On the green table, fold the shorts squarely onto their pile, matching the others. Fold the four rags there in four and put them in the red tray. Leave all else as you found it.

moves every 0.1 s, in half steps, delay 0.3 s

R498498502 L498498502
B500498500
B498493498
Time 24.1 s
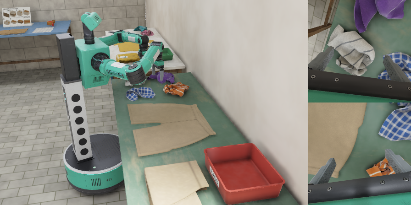C527 R500697728500600500456500590110e468657641 L474713835500600499544499410110e419668910

B496486496
B494479494
B493472493
B491465491
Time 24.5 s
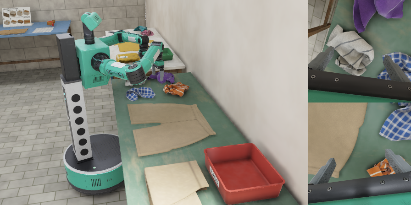C527 R500696725500600500456500590110e468657638 L475713832500600499544499410110e421668907

R498498498 B489459489
B487454487
B486449486
B485444485
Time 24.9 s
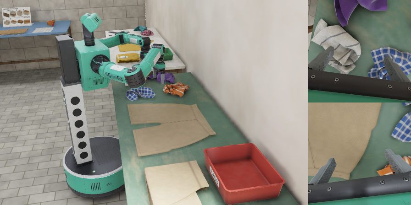C527 R502696707500600500459500591110e468657621 L479713815500600499542499409110e427668892

B483440484
B482436482
L496498498 B481433482
B481430481
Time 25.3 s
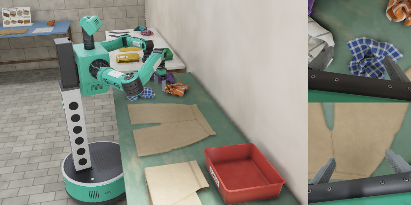C527 R503696677500600500463500593110e465657594 L485713786500600499538499407110e437668865

B480428481
B480427480
B480428480
B480429481
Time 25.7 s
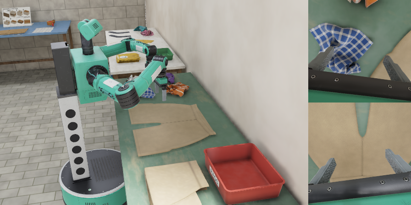C527 R503696640500600500468500595110e461657559 L491713750500600499533500405110e447668832

B480429481
B481431481
B482434482
B483437483
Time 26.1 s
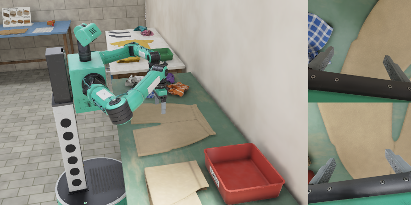C527 R501696602500600500473500596110e454657523 L495713712500600499527500404110e456668796

B484441484
B485446485
B486450487
B488456488
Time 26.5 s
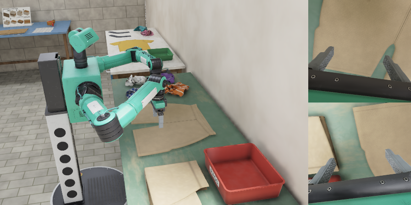C527 R498697568500600501478499598110e447657492 L497713678500600500522500402110e462668765

B490462490
B492468491
B493474493
B495482495
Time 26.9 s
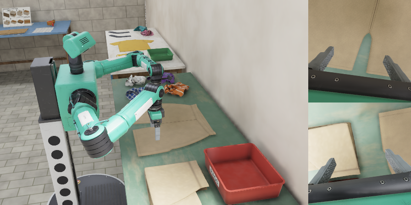C527 R494697544500600501482499598110e441657470 L498713654500600500519500402110e466668742

B497489497
hold
hold
hold
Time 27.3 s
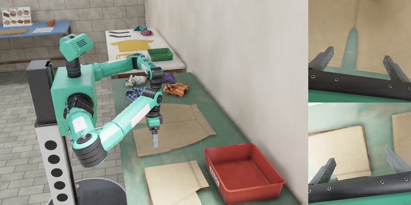C527 R492697533500600501483499599110e438657460 L497713643500600500517500401110e467668732

hold
hold
B501501502
B504506512
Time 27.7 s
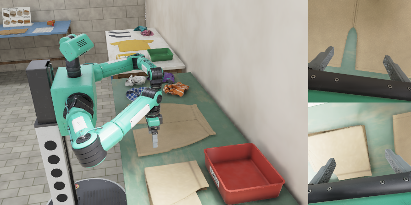C527 R492696534500600500483500599110e437657460 L498713644500600499517500401110e467668732

B508515529
B513525547
B516531557
B517532559
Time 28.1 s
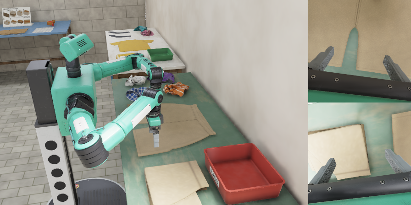C527 R496697540500600501479499598110e444657465 L497713650500600500521500402110e463668738

B515529552
B511521539
B505510520
hold
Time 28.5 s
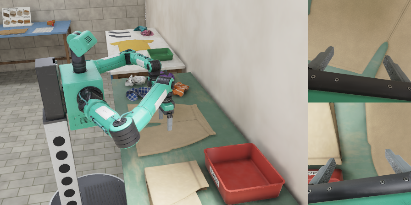C527 R510696576500600500464500593110e471657492 L494714685500600499537499407110e446668764

hold
hold
hold
hold
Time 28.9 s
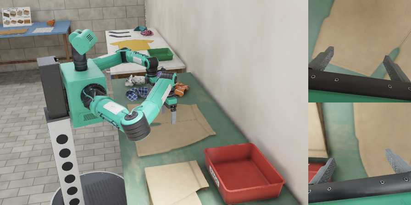C527 R512696582500600500461500592110e476657498 L491713690500600499540500408110e441668769

hold
hold
hold
hold
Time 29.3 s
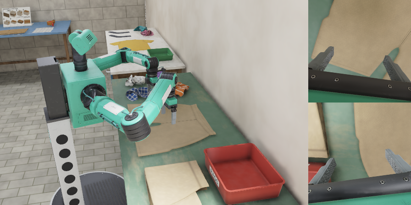C527 R512696583500600500460500592110e476657498 L492713691500600499540500408110e441668769

hold
R501500512500504500500 L494500503500504500500
R507506525500510500496 L489502507500510500496
R513510542500518500500 L485506510500518500500
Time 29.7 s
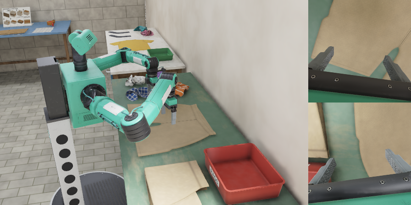C527 R512696582500600500461500592110e476657498 L492713691500600499540500408110e441668769

R520514557500524500491 L480508514500524500495
R524518571500528498500 L476510515500528500500
R527522580500532498496 L474512519500532500496
R529522584500534500500e561450578 L472512519500534500500
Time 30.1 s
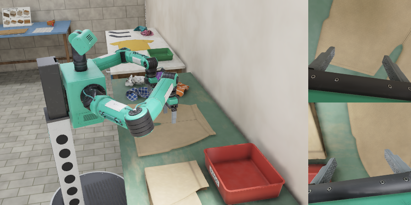C527 R515699590500600500472500596101e482651504 L489715692500600500529500404101e439669771

R530522586500536500496e559452581 L470512519500536500496
R530522586500536498500e557462585 L472512519500536500500
R531524584500534498496e554472587 L472512519500534500496
R531522584502534498500e550478590 L472512519500534500500
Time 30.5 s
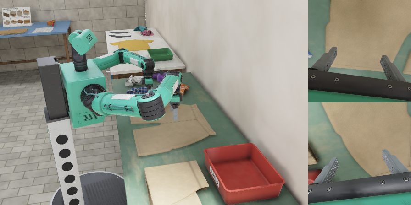C527 R522704607499600500496500600093e495641519 L484717696500600500504500400093e435671775

R531522584502534498495 L472512519500534500495
R531522584502536498500 L470512519500536500500
R530522586500536498496 L472512519500536500496
R531522584500534498500 L472512517500536500500
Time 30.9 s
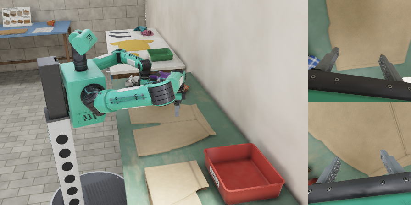C527 R530710627500600500524500597084e505636537 L478721701500600500476500403084e429673779

R531522584500534498496e529498594 L472512519500534500496
R531524582502536498500e525502594 L470512517500534500500
R531522584502536498495e523510593 L472510519500534500496
R531522582502534500500e521518593 L472510519500534500500
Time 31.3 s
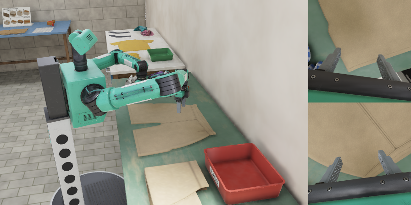C527 R536714643500600500545500589076e513635556 L473723704500600500454500411076e423675783

R531522582500534500496e515518594 L472512517500534500495
R531524582500534498500e511520596 L472512517500536500500
R531524584500534498496e507524593 L472512517500536500496
R531522582502534498500e505528595 L472512517500534500500
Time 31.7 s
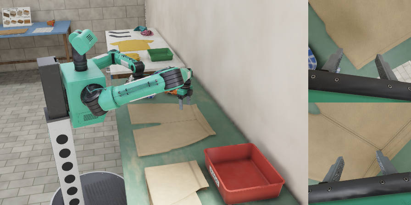C527 R542719661499600500567501575067e517637575 L467726708500600500434500425067e416676786

R531522582502536498496 L472514517500534500496
R531522582500536498500 L472512517502536500500
R533522582500534498495 L472512517502536500495
R531522582500534498500 L472512517500534500500
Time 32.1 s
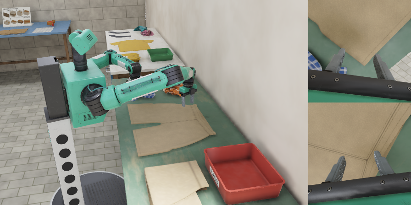C527 R549725679499600500583500555059e517642595 L462729712500600499417500445059e409677789

R531522580502534498497 L474512517500534500497
R528518572502530498500 L476510513500530500500
R523516561500526498500 L479508510500526500500
R517510544500520498500 L483504508500520500500
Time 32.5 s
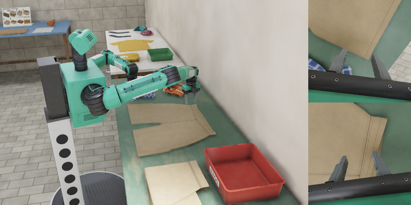C527 R556730697499600500595501533051e514652616 L456732716500600500405500468051e402678792

R511506529500514498500 L489502505500514500500
R507502511 L494500501
hold
R500496496502500498500
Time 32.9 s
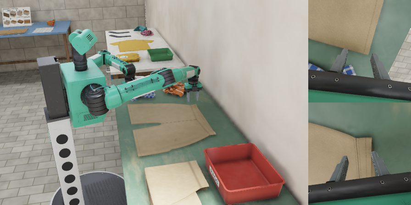C527 R560733707500600500598500517051e509661631 L453733718501600499402500483051e397679793

hold
hold
hold
hold
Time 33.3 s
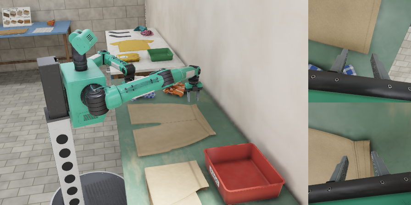C527 R560733708500600500599500517051e509661631 L452733718500600499401500483051e396679793

R496498496 L498498496
R497496494 Le504494498
L498496496
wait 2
L500498498
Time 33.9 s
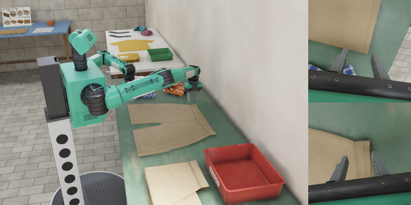C527 R560733708500600500599500517051e509660630 L452733718500600500401500483051e397678793

R498500498 L500500498
R496504500 L500504500
R494510501 L502510500
R494516503 L504516502502502500500
R496522504 L504522502
